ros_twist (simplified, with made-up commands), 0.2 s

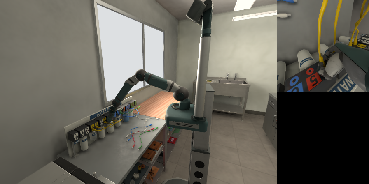R 733 -5 178, 57 -56 -60, 10 78 -62, 2, tips 21 35 106, 19 59 108, 7 44 63. Base. Camera -1 1002 768, 36 -90 -25, -93 -37 -4

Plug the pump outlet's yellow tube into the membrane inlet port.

twist: {linear: {x: -0.009, y: -0.003, z: 0.001}, angular: {x: -0.01, y: -0.01, z: -0.03}}
gripper: {position: 0.000}
thumb: {thumb_x: 0.000, thumb_y: 0.000, thumb_z: 0.000}
index: {index_x: 0.000, index_y: 0.000, index_z: 0.000}
middle: {middle_x: 0.000, middle_y: 0.000, middle_z: 0.000}
cmd_vel: {linear: {x: 0.000, y: 0.000}, angular: {z: 0.00}}
